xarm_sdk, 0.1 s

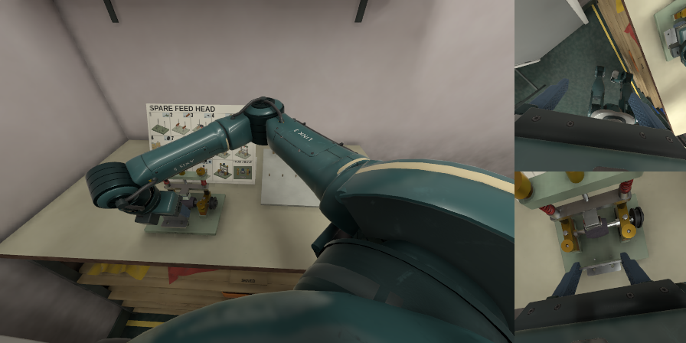R 465 -77 936, 30 -28 -91, -71 -71 -2, 71. L 305 177 1164, 0 0 -100, 0 -100 0, 110. Base. Head -42 40. Camera 93 -57 1325, 57 -51 -64, -67 -74 0
right.set_servo_cartesian([464.7, -77.3, 936.5, -179.0, -24.6, -45.4])
right.set_gripper_position(551)
left.set_servo_cartesian([305.1, 177.3, 1164.5, 179.9, 0.0, 0.1])
left.set_gripper_position(850)
base.move(0.0, 0.0, 0.0)
head.move(-42.1, 39.9)

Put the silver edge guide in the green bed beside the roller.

right.set_servo_cartesian([465.8, -78.3, 935.8, -179.0, -24.6, -45.4])
right.set_gripper_position(476)
left.set_servo_cartesian([305.0, 177.3, 1164.5, 179.9, 0.0, 0.1])
base.move(-0.1, -0.1, 0.0)
head.move(-42.0, 40.0)
